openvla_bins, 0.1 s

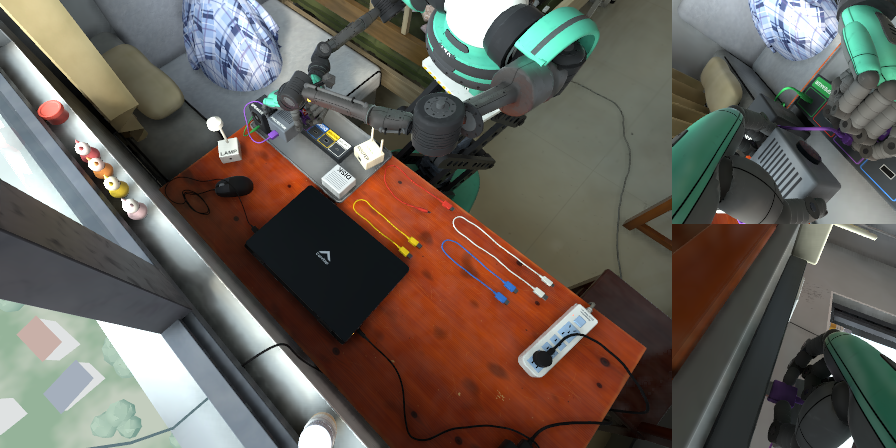R -105 -322 1054, -68 73 7, 66 64 -40, 6, tips 16 33 107, 18 63 108, 6 45 63, -11 43 56, -22 42 51. L -144 -302 991, -5 48 88, 54 75 -38, 67, tips 30 -8 124, 19 -91 125, 3 -88 126, -14 -85 121, -28 -81 109. Base. Camera 878, -3 -41 -91

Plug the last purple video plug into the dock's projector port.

128 127 127 128 128 128 0 128 128 128 128 128 128 128 128 128 128 128 128 128 128 128 128 128 128 128 128 128 137 128 128 128 128 128 128 128 128 128 128 128 128 128 128 128 128 128 128
